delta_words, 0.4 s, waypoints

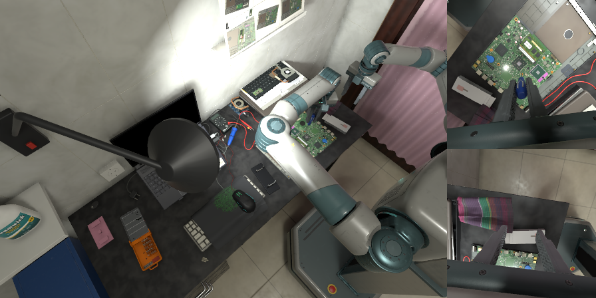R 545 984 786, 0 100 0, 64 0 -77, 60. L 349 1001 676, 0 100 0, -100 0 -2, 19. Base. Camera 1131, -5 88 47, 100 5 0

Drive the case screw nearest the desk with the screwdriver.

R right 0 L up 8 near 22 ccw 39 close 19 B500500500
